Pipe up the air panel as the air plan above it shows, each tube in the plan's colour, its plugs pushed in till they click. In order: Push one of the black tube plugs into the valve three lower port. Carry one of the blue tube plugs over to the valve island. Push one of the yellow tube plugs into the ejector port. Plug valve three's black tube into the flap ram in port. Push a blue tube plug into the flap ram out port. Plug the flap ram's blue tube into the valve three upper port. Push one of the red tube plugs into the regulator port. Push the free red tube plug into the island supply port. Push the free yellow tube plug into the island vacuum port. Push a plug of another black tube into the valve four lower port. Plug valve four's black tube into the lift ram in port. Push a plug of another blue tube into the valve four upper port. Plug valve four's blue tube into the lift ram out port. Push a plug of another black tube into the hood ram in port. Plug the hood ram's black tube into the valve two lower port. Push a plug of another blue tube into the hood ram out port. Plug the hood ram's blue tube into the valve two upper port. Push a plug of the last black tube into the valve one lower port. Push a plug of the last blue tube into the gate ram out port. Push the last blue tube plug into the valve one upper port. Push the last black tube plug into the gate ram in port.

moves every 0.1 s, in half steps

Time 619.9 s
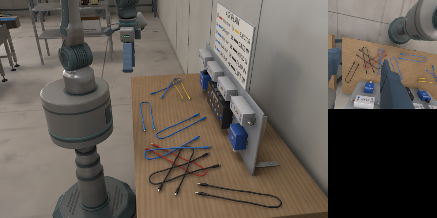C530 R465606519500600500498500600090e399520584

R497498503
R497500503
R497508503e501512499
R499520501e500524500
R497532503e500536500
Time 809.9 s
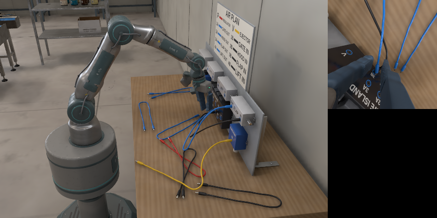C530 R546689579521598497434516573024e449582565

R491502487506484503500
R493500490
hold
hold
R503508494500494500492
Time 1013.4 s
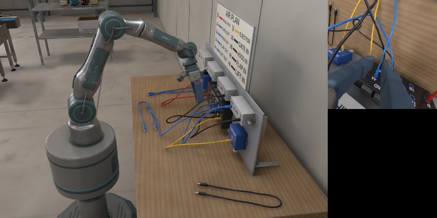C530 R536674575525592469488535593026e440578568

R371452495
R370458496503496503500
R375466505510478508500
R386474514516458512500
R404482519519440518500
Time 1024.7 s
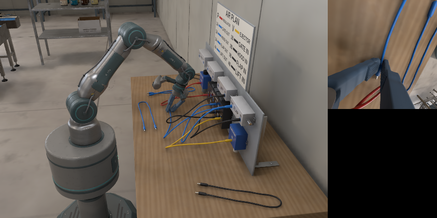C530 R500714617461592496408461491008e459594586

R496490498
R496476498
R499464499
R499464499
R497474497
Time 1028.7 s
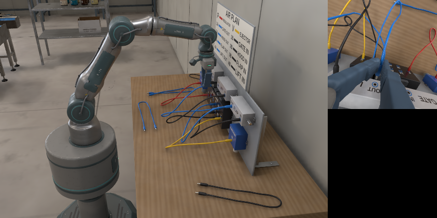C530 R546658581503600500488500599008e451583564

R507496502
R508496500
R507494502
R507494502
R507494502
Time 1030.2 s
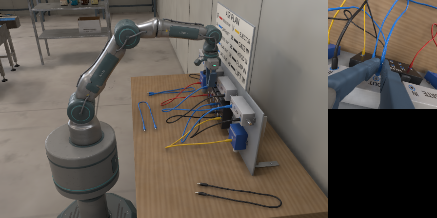C530 R551659582503600500488500599008e456586565

R500502500
R500500500
R501502501
R499498499
hold
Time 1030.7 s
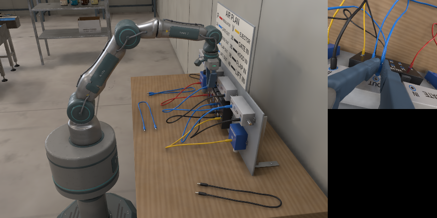C530 R551659582503600500488500599008e456587565

hold
hold
hold
hold
R503496500
R506494500
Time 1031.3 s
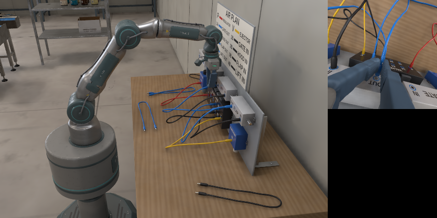C530 R552659582503600500488500599008e457587565

R506494500
R506494500
R506494500
R506496500
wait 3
R506496500
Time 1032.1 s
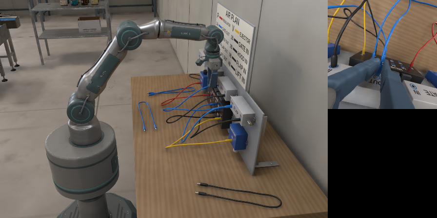C530 R553659582502600500488500599008e458588565

R508496500
hold
hold
hold
R500496500500500497509
R494496500500500500500
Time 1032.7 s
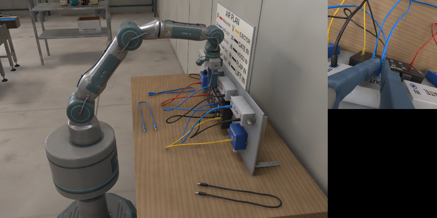C530 R553659582502600500488500599008e459588565

hold
R493498498
R486502496
R482508495
R483508496
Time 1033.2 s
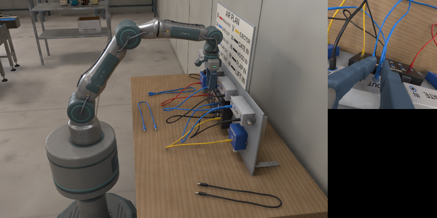C530 R551660582502600500488500599017e457587565

R490506498
R496504498
hold
hold
R496498498500500500483
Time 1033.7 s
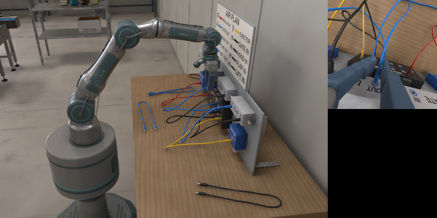C530 R550661582502600500488500599017e456586565

hold
hold
hold
hold
hold
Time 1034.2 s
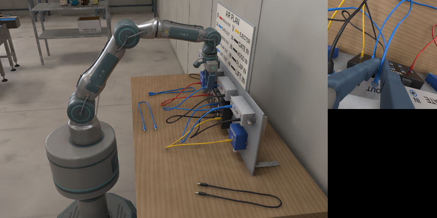C530 R550661582502600500488500599008e455586565

R499496499
R504496499
R508496500
R514496501
R518496500
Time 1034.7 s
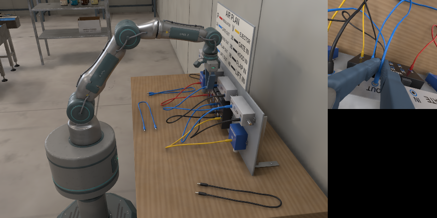C530 R550661582501600500488500599008e457587565

R523496501
R525496501
R525498501
R525498501
hold
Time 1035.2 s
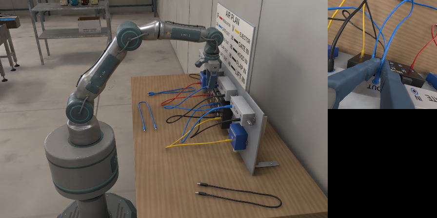C530 R551661582500600500488500599007e460589565

hold
R513498502500500497513
R503498500500500500500
R497498500
R493496498
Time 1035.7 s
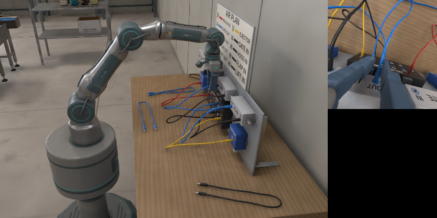C530 R552662582499600500488500599020e459589565

R480482496
R469468493
R455452486
R446446470500498500524
R456456430500488500500
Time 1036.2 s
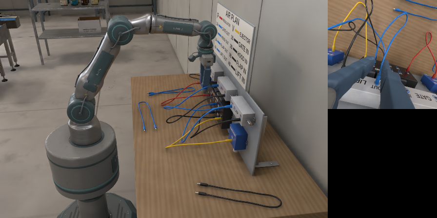C530 R542652577500600500486500599021e449582563

R470476392503474500500
R483490373504452502500
R485496373503434503500
R487498375503424503500
R488498373504422504500
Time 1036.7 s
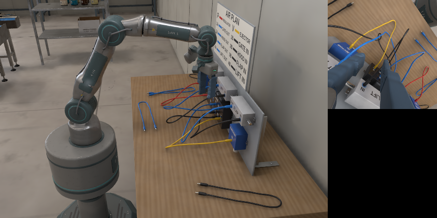C530 R538650544498600504437496577044e444579551

R488498373503422506500
R488498373500422506500
R488498373500422506500
R488498373500422506500
R488500373498422507500
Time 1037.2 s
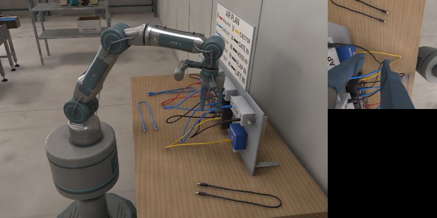C530 R536650509491600503402491515044e450584538

R488498373497422506500
R490500375497426506500
R489500380496434504500
R492504392496454504500
R492504408496472501500
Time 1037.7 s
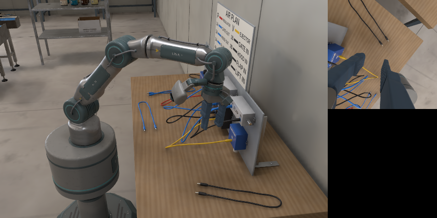C530 R533651477488599496409487460044e456592525

R494510425496488501500
R495512443
R496516466
R497514484
R496508496
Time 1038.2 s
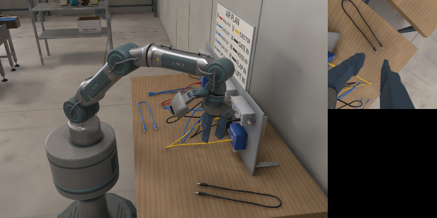C530 R533655466488599494411486457044e459597518

hold
hold
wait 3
R498496507
hold
hold
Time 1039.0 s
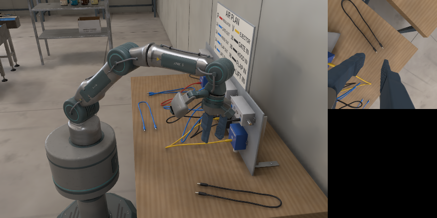C530 R533655466488599494411486457045e459597518

hold
B500501500
B499508500
B496522500
B494537500
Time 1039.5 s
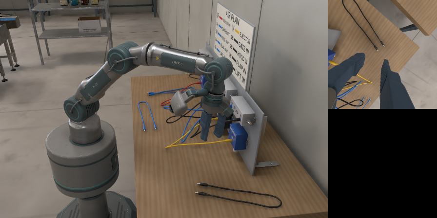C530 R532655472487599494411486457044e458596522

B492548499
B491554499
B491556500
B491553500
B493544500
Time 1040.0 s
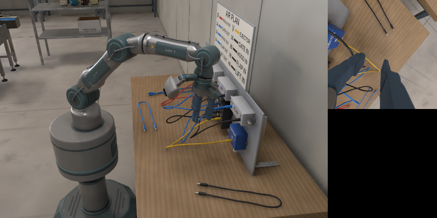C530 R527655501488599494411486458045e453597550

B495532500
B497517500
hold
hold
hold
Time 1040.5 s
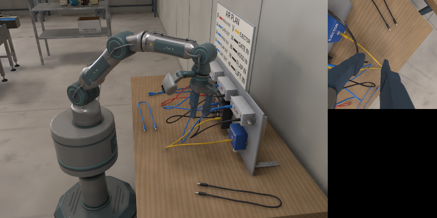C530 R525655506488599494411486458044e452597559

hold
R494496503
R482496495
R467496481
R462500451500504500500
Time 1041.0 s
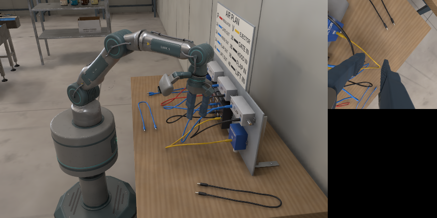C530 R521655503488599494410486458045e449595558

R466508426500514500500
R478514428500540500500
R487508450499568501500
R492504470500580500500
R494502478500582497500
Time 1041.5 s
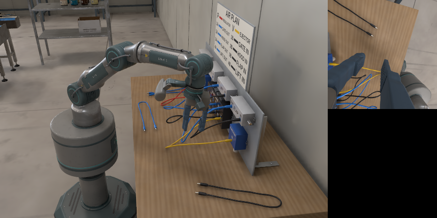C530 R517658488486599501401486508045e452604547

R494502481499582496500
R498502483497582494500
R498502483496582493500
R498502480496582493500
R498502480495582494500
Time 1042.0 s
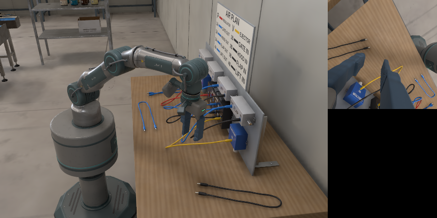C530 R517659482495600506435492576045e451607541

R498504480492580494500
R497502481492580494500
R497500481493582495500
R498504480493582498500
R500506479494582500500
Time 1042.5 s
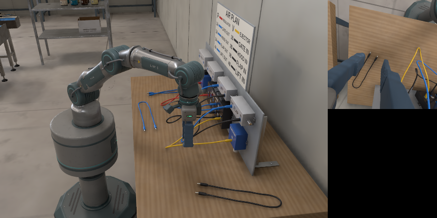C530 R517661476500600501506499600044e448606540

R498504480497582500500
R497504481499582499500
R497504481499582499500
R498506483500582497500
R501508483503582494500
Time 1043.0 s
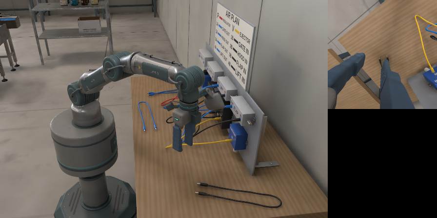C530 R518663470501600500574499567045e450611536

R501506483505580493500
R501506483503580492500
R502508485503582489500
R502510485501582486500
R504510483499580484500
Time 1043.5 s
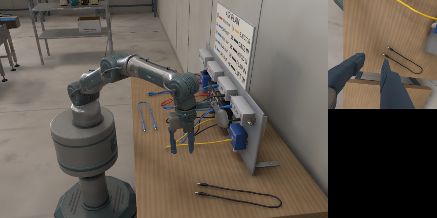C530 R519666465511599500599489496045e448611534

R505508485497580484500
R505510482494580484500
R505510485491580484500
R505510485489580485500
R504512486488580489500
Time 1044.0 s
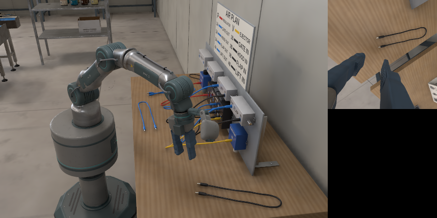C530 R521670460518597482567475431045e443602539

R504514486486580491500
R505514490488580492500
R503514492488582495500
R506518492487582498500
R507526493490580498500
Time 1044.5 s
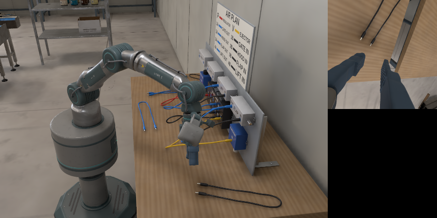C530 R523675457501593463501463407044e449605543

R519546497494568500500
R530568503496552501500
R538584506497530503500
R534584507
R524572506
